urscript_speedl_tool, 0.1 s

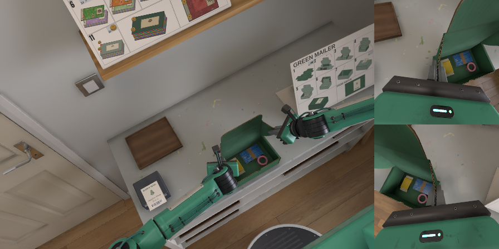R 205 1040 517, -54 77 33, 52 0 85, 2. L -8 1044 401, -2 78 63, 100 0 2, 2. Base. Camera 1186, -12 87 48, 99 14 0

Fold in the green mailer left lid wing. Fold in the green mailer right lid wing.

speedl(in_tool([-0.008, -0.038, -0.005, -0.44, 0.13, 0.59]), a=5) # right
rq_move(255) # right
speedl(in_tool([-0.009, 0.039, -0.006, 0.47, 0.01, -0.56]), a=5) # left
rq_move(255) # left
set_base([0.000, 0.000, 0.00])
